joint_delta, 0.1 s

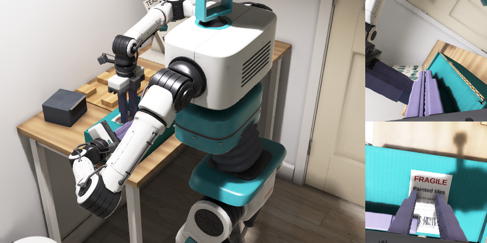R joints 87 7 -95 102 -95 86 -83, 353 43 110, 1 0 -100, -2 -100 0, 35. L joints 8 57 -45 106 -32 53 17, 305 65 119, -2 -100 -2, -64 3 -77, 0. Torso joints 369. Base. Camera -589 1180 1106, 44 -69 -57, -84 -54 0

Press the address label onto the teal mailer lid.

R500501500502500500501500 L503501500501500500504515 B500500500
